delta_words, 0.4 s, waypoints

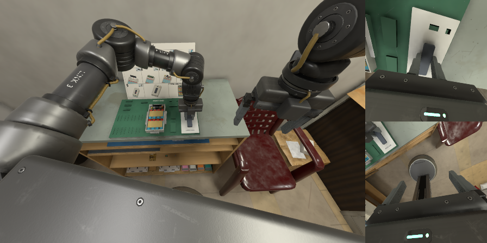R 203 261 177, 0 100 0, 98 0 -21, 110. L 36 519 396, 0 100 0, 100 0 4, 26. Base. Camera 1432, 0 81 58, 100 0 0

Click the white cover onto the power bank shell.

R left 1 away 1 L up 8 close 9 B500500499
